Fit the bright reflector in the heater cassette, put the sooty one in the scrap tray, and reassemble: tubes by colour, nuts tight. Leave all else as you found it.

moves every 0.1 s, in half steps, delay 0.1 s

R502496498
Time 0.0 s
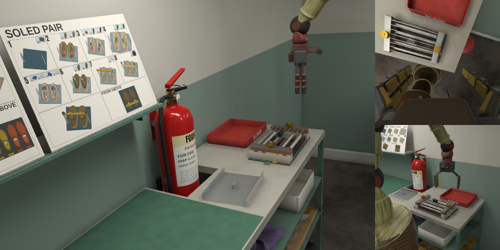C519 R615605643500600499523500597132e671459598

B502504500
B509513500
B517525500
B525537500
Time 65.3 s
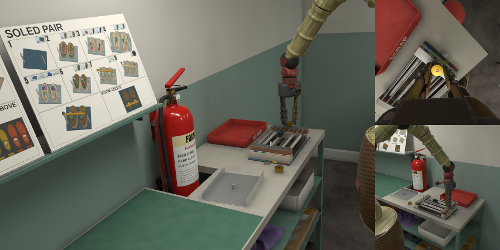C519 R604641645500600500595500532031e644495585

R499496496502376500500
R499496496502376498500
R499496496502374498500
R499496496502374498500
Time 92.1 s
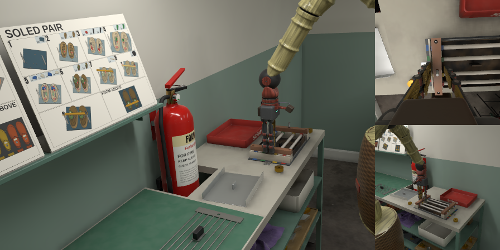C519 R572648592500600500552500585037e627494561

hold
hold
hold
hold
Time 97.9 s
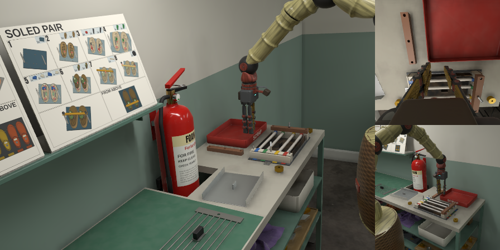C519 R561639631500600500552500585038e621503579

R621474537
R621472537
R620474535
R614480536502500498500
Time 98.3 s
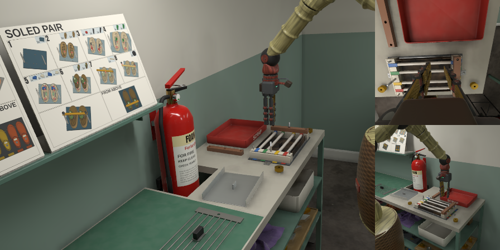C519 R585634639500600499552501585038e636495580

R604488533
R574504524
R544520512
R517518504
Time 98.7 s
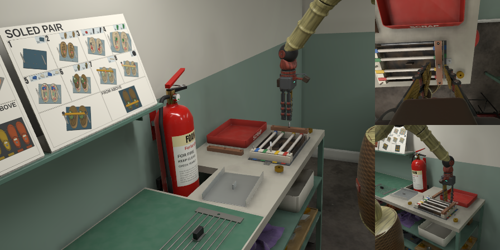C519 R604633645500600500552500585038e646491581

hold
R502496498
hold
hold
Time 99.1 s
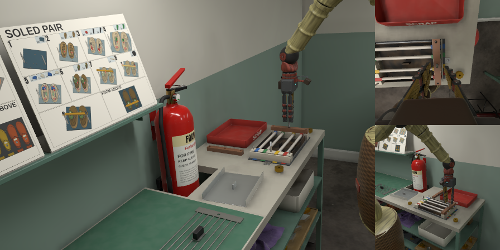C519 R605635645501600500552500585038e646492582

hold
R500514498
R500528498500500502500
R499536496
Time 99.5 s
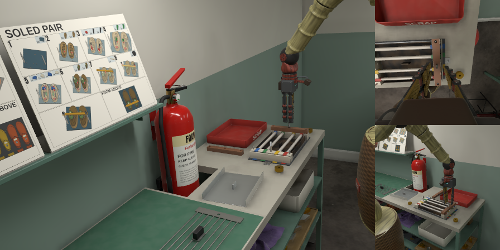C519 R605639645501600500552500585038e645494584

R500530498
R500524498
R502522498
R502518498
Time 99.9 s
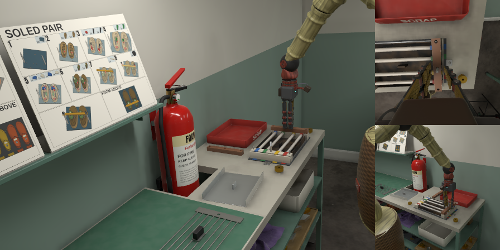C519 R605644645500600500552500585038e644496586

R501516496
R500506498
hold
hold
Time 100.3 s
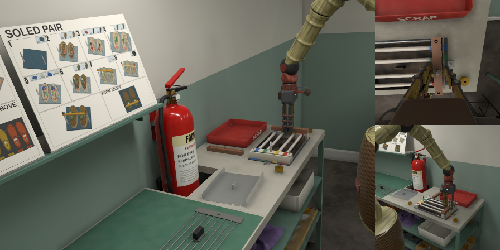C519 R604647645500600500552500585038e643498587

R502496498500500500462
hold
hold
hold
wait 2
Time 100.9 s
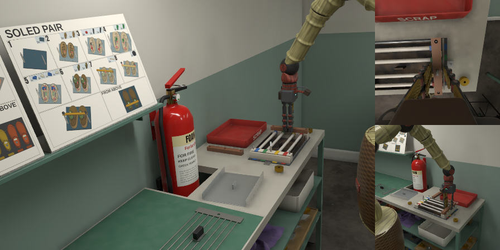C519 R604647645500600500552500585030e643498587

hold
hold
hold
hold
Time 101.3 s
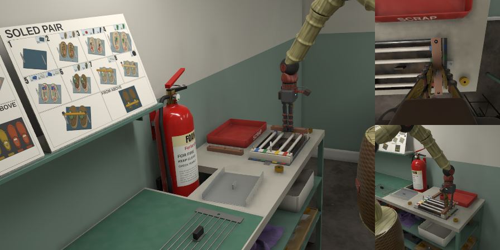C519 R604647645500600500552500585023e643498587

hold
hold
R502478498
R502460498
R502446498
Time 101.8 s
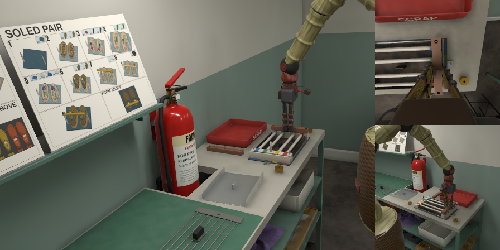C519 R604646645500600500552500585023e643498587

R502446498
R502446498
R502446502
R504456514
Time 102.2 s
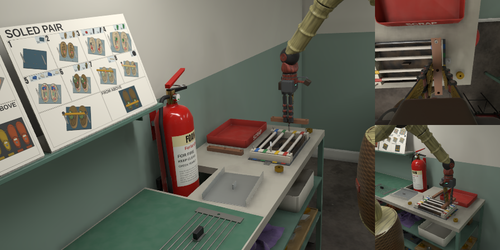C519 R605635645500600500552500585023e646493582

R505468534
R507496562
R509520588
R512544599
